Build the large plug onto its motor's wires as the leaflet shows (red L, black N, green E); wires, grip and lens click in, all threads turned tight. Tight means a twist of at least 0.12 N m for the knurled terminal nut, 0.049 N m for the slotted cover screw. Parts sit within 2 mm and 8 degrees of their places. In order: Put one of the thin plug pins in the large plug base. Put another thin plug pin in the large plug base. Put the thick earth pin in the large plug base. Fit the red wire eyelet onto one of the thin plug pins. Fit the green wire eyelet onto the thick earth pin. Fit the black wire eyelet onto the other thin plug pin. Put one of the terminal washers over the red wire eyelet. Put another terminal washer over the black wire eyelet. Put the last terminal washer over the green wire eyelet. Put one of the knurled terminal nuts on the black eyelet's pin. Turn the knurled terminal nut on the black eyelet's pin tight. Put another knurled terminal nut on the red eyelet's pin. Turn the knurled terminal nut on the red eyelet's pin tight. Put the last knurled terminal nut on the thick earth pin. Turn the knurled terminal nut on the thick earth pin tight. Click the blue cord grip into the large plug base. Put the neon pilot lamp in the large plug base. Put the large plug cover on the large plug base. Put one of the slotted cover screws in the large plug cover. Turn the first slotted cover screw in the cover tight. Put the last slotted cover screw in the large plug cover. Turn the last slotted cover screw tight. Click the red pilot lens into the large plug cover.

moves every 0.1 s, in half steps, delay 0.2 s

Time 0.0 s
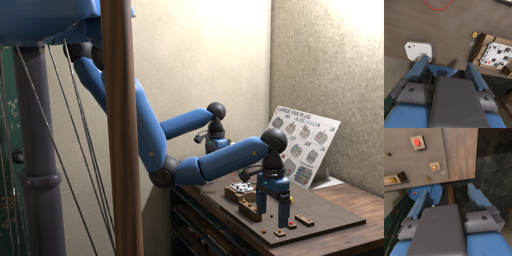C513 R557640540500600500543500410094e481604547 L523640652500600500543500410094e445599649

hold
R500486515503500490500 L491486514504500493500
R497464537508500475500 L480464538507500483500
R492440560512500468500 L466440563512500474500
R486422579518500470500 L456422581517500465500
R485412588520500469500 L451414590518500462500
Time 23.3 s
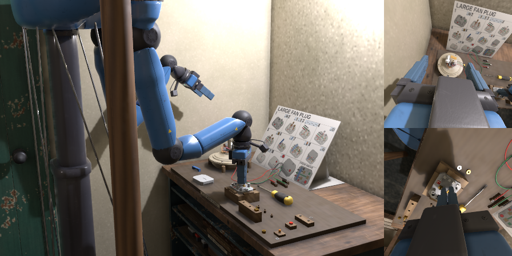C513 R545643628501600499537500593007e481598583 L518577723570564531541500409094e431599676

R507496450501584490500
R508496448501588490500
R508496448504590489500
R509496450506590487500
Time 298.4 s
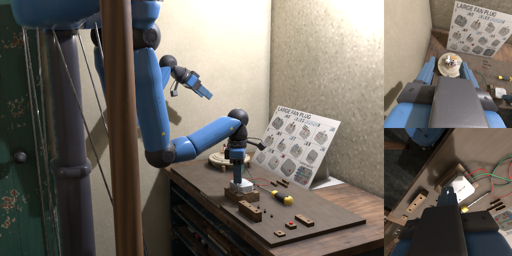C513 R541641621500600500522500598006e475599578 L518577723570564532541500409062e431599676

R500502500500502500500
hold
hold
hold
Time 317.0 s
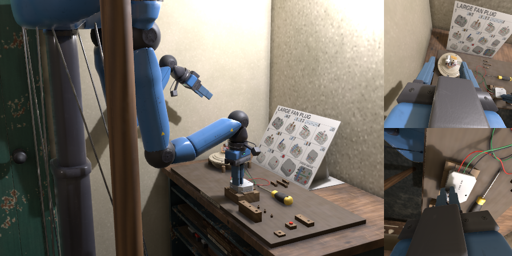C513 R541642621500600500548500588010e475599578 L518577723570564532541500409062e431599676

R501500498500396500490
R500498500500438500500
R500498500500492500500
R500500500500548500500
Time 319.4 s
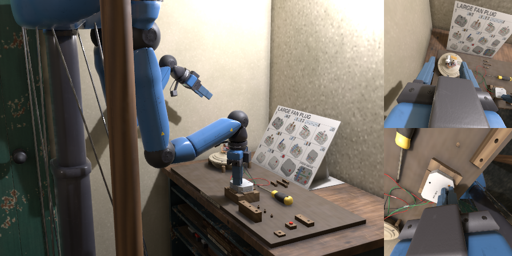C513 R541642621500600500440500420006e475599578 L518577723570564532541500409062e431599676

R500500500501612498500
R500500500500612500500
R500500500500610500500
R500500500500610500500
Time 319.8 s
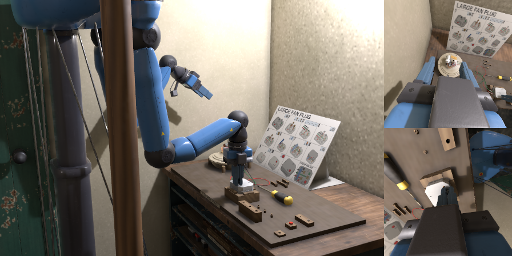C513 R541643621500600500400500493006e475599578 L518577723570564532541500409062e431599676

R500500500500604500500
R500500500500564500500
R500500500500522500500
hold
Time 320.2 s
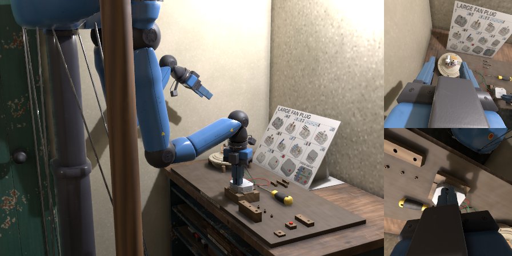C513 R541643621500600500419500558006e475599578 L518577723570564532541500409062e431599676

hold
R500500500500496500510
R500500500500486500504
R500500500500450500500
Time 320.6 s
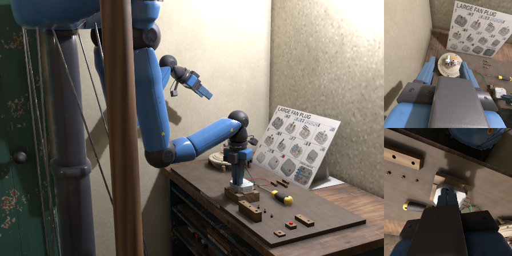C513 R541643621500600500419500559006e475599578 L518577723570564532541500409062e431599676

R500500500500410500500
R498500499500392500500
R498500499500388500500
R500500500500388500500
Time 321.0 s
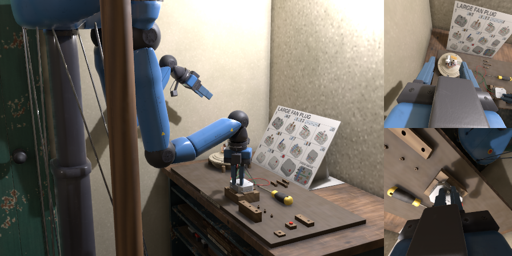C513 R541643621500600500400500505010e475599578 L518578723570564532541500409062e431599676

R500500500500390500500
R500498500500390500500
R500498500500388500500
R500500500500388500500
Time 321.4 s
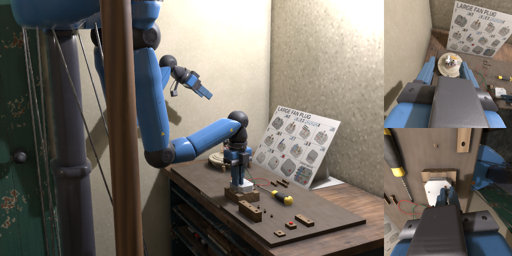C513 R541643621500600500430500428010e475599578 L518577723570564532541500409062e431599676

R500500500500388500500
R500500500500388500500
R500500500500390500500
R500500500498390499500
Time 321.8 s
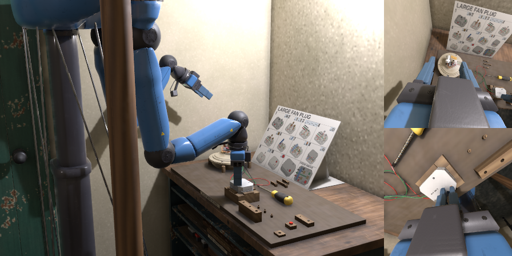C513 R541643621500600500509500400010e475599578 L518577723570564532541500409062e431599676

R500498500498388499500
R498498499500388500500
R498500499500388500500
R501500498500388500500
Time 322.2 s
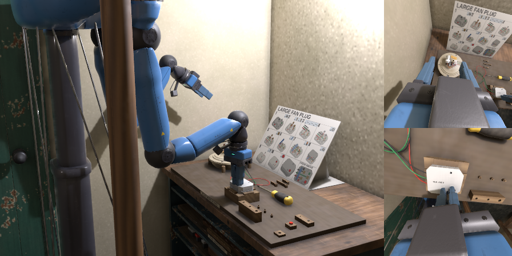C513 R541643621500600500581500441010e475599578 L518578723570564532541500409062e431599676

R500500500500390500500
R500500500500390500500
R500500500498388499500
R500498500498388499500
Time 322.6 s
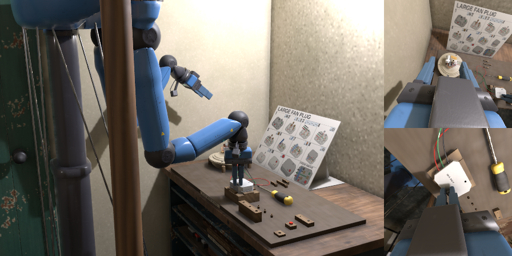C513 R541643621500600500598500522010e475599578 L518577723570564532541500409062e431599676

R500500500500388500500
R500500500500388500500
R498500499500390500500
R498498499500390500500
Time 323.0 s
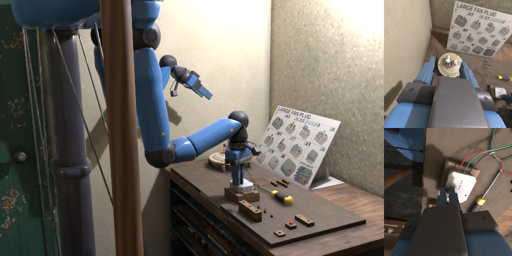C513 R541643621500600500547500588010e475599578 L518578723570564532541500409062e431599676

R500500500500398500490
R500500500500438500500
R500500500500490500500
R500500500500548500500
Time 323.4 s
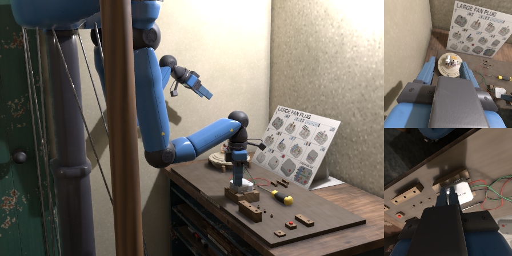C513 R541643621500600500481500598010e475599578 L518577723570564532541500409062e431599676

R500500500502592501500
R500500500500608500500
R500500500500610500500
R500500500500612500500
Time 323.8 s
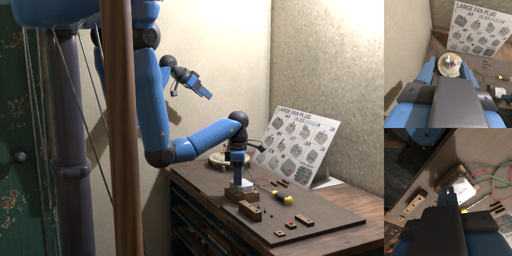C513 R541643620500600500537500593006e475599578 L518577723570564532541500409062e431599676

R500500500500612500500
R500500500500610500500
R500500500500610500500
R500500500500612500500
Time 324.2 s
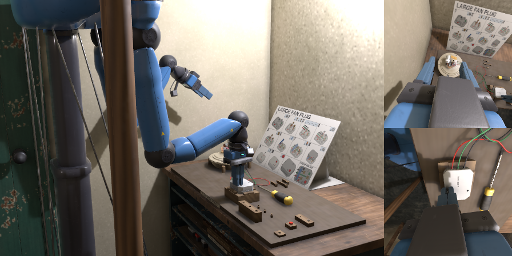C513 R541643620500600500594500534006e475599578 L518577723570564532541500409062e431599676

R500500500500612500500
R500500500500612500500
R500500500500612500500
R500500500500610500500
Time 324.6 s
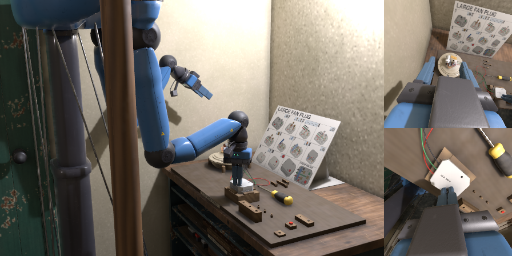C513 R541643620500600500587500451006e475599578 L518577723570564532541500409062e431599676

R500500500500612500500
R500500500500612500500
R500500500500612500500
R500500500500610500500
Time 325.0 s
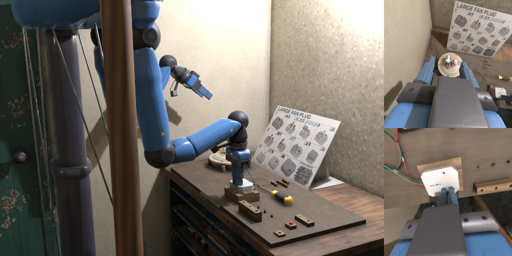C513 R541643620500600500520500402006e475599578 L518577723570564532541500409062e431599676

R500500500500610500500
R500500500500612500500
R500500500500612500500
R500500500500612500500
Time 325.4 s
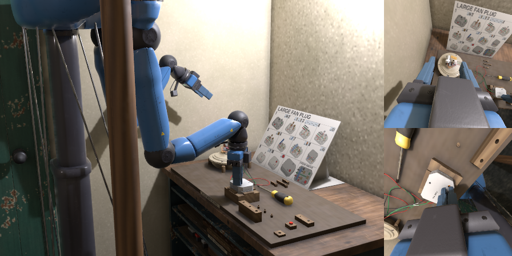C513 R541643620500600500440500420006e475599578 L518577723570564532541500409062e431599676

R500500500500612500500
R500500500500612500500
R500500500500610500500
R500500500500612500500
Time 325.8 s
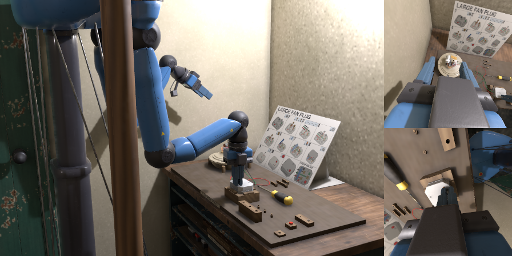C513 R541643620500600500400500493006e475599578 L518577723570564532541500409062e431599676

R502500501500604500500
R500500500500564500500
R500500500500522500500
hold
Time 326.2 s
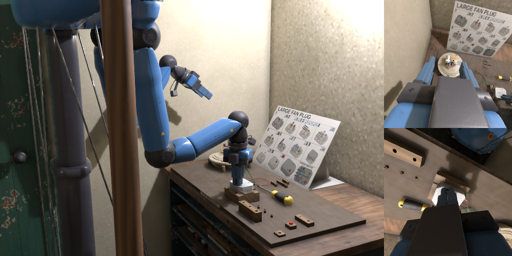C513 R541643621500600500419500558006e475599578 L518577723570564532541500409062e431599676

hold
R500500500500500500510
R500500500500500500505
hold
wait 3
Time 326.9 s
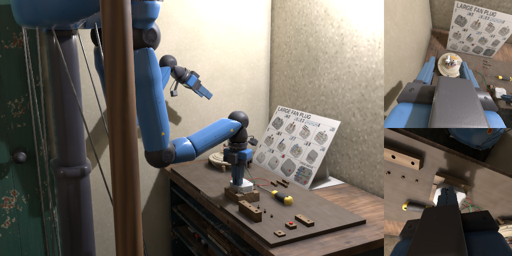C513 R541643621500600500420500560011e475599578 L518577723570564532541500409062e431599676

R500500500500476500500
R500500500500434500500
R500500500500404500500
R500500500500396500500
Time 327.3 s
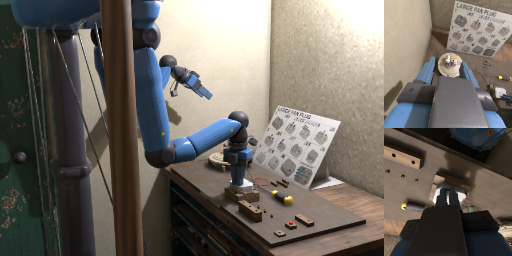C513 R541643621500600500412500547011e475599578 L518577723570564532541500409062e431599676

R500500500500394500500
R500500500500394500500
R498500499500396500500
R498500499500396500500
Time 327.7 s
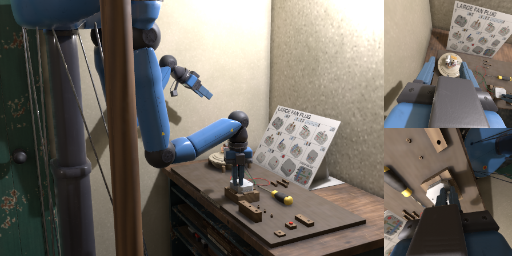C513 R541643621500600500405500470011e475599578 L518577723570564532541500409062e431599676

R500500500500394500500
R500500500500394500500
R500500500500396500500
R500500500500394500500
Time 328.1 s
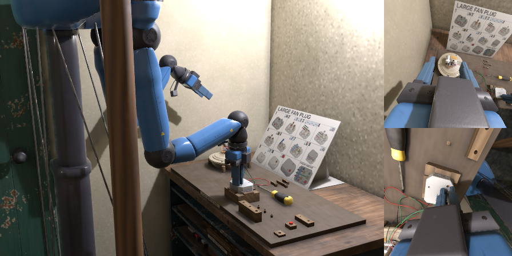C513 R541643621500600500455500411011e475599578 L518577723570564532541500409062e431599676

R500500500500394500500
R500500500500396500500
R501500498500394500500
R503500499500394500500
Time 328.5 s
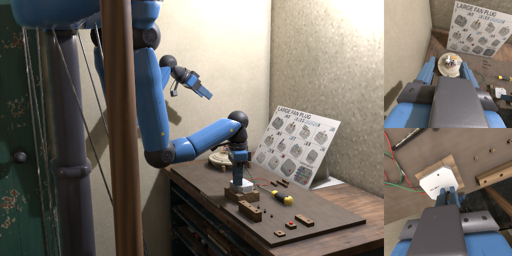C513 R541643621500600500533500406011e475599578 L518577723570564532541500409062e431599676

R500500500500394500500
R500500500500396500500
R500500500500420500489
R502500501501462498500
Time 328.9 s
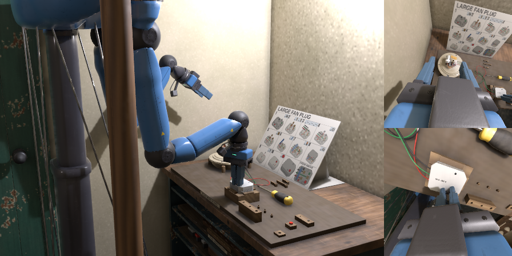C513 R541643620500600500591500459011e475599578 L518577723570564532541500409062e431599676

hold
R500500500500498500500
R500500500
hold
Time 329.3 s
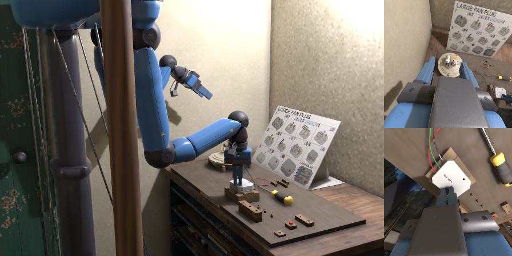C513 R541643620500600500599500485006e475599578 L518577723570564532541500409062e431599676

R500500500500526500500
R500500500500568500500
R500500500500596500500
R500500500500604500500
